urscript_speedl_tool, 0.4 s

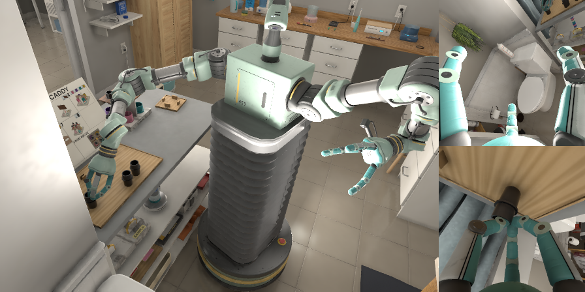R -403 828 722, -28 79 -55, 89 0 -46, 0, tips 0 -10 146, 5 4 146, -5 4 146. L 383 577 651, -93 21 -31, -25 29 93, 142, tips 0 82 147, 71 -41 147, -71 -41 147. Base. Camera 897, 3 63 78, 100 -5 0

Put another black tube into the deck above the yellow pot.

speedl(in_tool([-0.023, -0.010, -0.058, 0.01, 0.00, 0.02]), a=5) # right
rq_move(255) # right
set_thumb([0.000, 0.000, 0.000]) # right
set_index([0.000, 0.000, 0.000]) # right
set_middle([0.000, -0.003, -0.002]) # right
speedl(in_tool([0.000, 0.000, 0.000, 0.00, 0.00, 0.00]), a=5) # left
rq_move(0) # left
set_thumb([0.000, 0.000, 0.000]) # left
set_index([0.000, 0.000, 0.000]) # left
set_middle([0.000, 0.000, 0.000]) # left
set_base([0.000, 0.000, 0.000])
